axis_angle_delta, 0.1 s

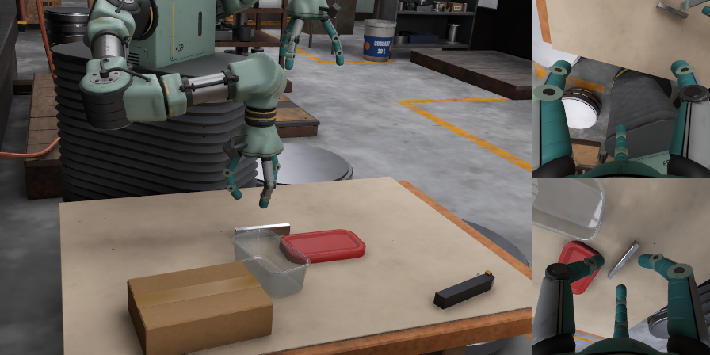R 478 -323 107, 0 0 -100, -77 64 -1, 56, tips 0 -36 147, 31 18 147, -31 18 147. L 449 -55 339, 0 0 -100, 0 -100 0, 142, tips 0 82 147, 71 -41 147, -71 -41 147. Camera 954 -1299 580, -39 84 -37, 89 44 6

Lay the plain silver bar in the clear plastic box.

right position: -0.2 2.9 -2.4; rotation: 0.01 0.01 -1.00 6.5; gripper: 5.6; thumb: 0.0 0.0 0.0; index: 0.0 0.0 0.0; middle: 0.0 0.0 0.0
left position: 0.0 0.0 0.0; rotation: -0.72 -0.68 -0.08 0.1
